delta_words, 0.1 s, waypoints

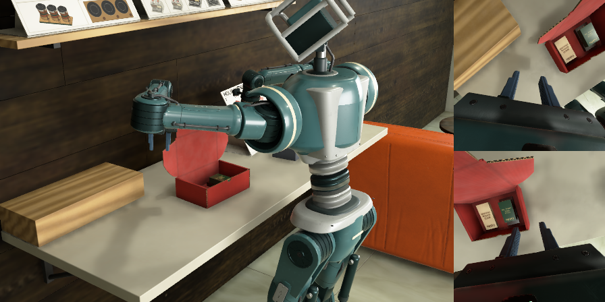R 57 632 1910, -14 99 10, 66 2 75, 40. L -224 588 1662, -10 95 28, 99 8 6, 40. Base. Camera 830, 0 34 94, 100 1 0

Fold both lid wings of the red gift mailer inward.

R left 8 up 10 away 50 tipaway 1 ccw 27 tipleft 9 L right 48 up 50 away 47 tipaway 10 cw 29 tipleft 8 B500500500
